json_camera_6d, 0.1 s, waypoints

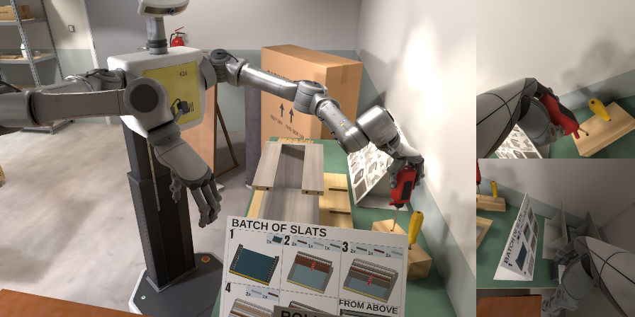R -92 95 704, -8 82 57, 78 41 -48, 79, tips 11 3 134, 24 99 136, 7 98 136, -11 100 132. L 480 74 987, 6 85 53, -98 15 -13, 35, tips 15 -26 133, 28 -77 136, 8 -78 136, -11 -65 130. Base. Camera 1509, -3 -89 -45
{"right": {"position": [-0.092, 0.095, 0.704], "rotation": [0.626, -0.400, 0.669, 0.775, 0.412, -0.479], "gripper": 0.079, "thumb": [0.011, 0.003, 0.134], "index": [0.024, 0.099, 0.136], "middle": [0.007, 0.098, 0.136], "ring": [-0.011, 0.100, 0.132]}, "left": {"position": [0.480, 0.074, 0.987], "rotation": [0.192, 0.507, -0.840, -0.980, 0.151, -0.133], "gripper": 0.035, "thumb": [0.015, -0.026, 0.133], "index": [0.028, -0.077, 0.136], "middle": [0.008, -0.078, 0.136], "ring": [-0.011, -0.065, 0.130]}, "base": [0.000, 0.000, 0.000]}

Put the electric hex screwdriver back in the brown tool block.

{"right": {"position": [-0.092, 0.095, 0.704], "rotation": [0.629, -0.402, 0.665, 0.773, 0.408, -0.485], "gripper": 0.079, "thumb": [0.011, 0.003, 0.134], "index": [0.025, 0.099, 0.136], "middle": [0.007, 0.098, 0.136], "ring": [-0.011, 0.101, 0.132]}, "left": {"position": [0.481, 0.075, 0.991], "rotation": [0.191, 0.506, -0.841, -0.980, 0.147, -0.134], "gripper": 0.020, "thumb": [0.016, -0.076, 0.108], "index": [0.022, -0.044, 0.123], "middle": [0.007, -0.059, 0.129], "ring": [-0.011, -0.069, 0.131]}, "base": [0.000, 0.000, 0.000]}
